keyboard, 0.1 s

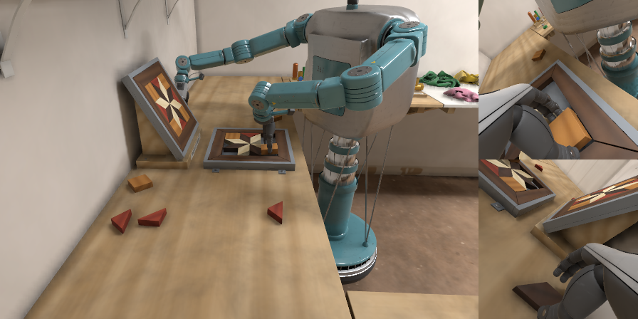R -253 474 1348, 0 100 0, -11 0 -99, 52, tips 15 13 124, 21 80 125, 4 80 125. L 104 467 989, 9 99 -9, -5 -9 -99, 52, tips 15 -13 124, 21 -80 126, 4 -80 125. Base. Camera 519, 0 47 88, 100 0 0

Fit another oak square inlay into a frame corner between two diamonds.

L> a1 f2 s1 j1 x15
